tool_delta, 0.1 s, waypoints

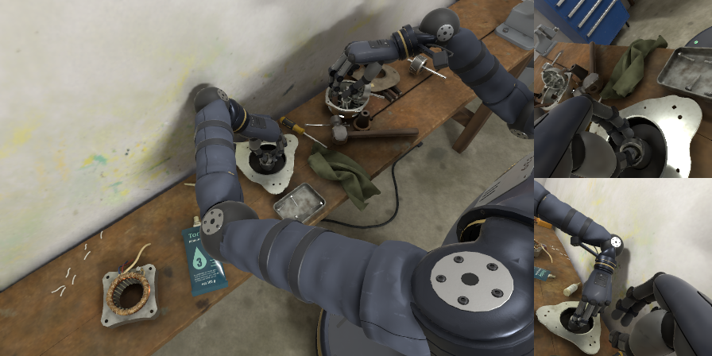R 146 580 584, -46 86 -20, -89 -46 6, 10, tips 15 34 125, 24 60 126, 7 59 126, -10 40 66, -22 39 60. L -23 743 529, 2 100 1, -98 2 -18, 10, tips 15 -39 123, 24 -64 125, 6 -64 125, -9 -41 57, -22 -40 52. Base. Camera 783, -3 85 53, 100 3 0

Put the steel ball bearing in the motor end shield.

R500500500500501499501t500499500i499500500m500500500r500501501l501500500 L500503500500500500499t500500500i500501500m500502499r500500500l501500500 B500500501
